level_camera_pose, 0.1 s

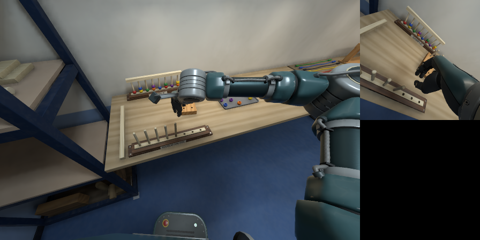R -10 375 369, 2 100 2, -29 -1 96, 12, tips 15 33 124, 24 61 126, 7 61 125, -10 41 65, -21 39 59. Base. Camera 1419, 0 76 65, 100 0 0
R498594342502600502471499596012t500500500i500500500m500500500r500500500l500500500 B500500500

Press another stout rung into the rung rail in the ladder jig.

R502595356501600501471499596012t500499500i500501500r500500501
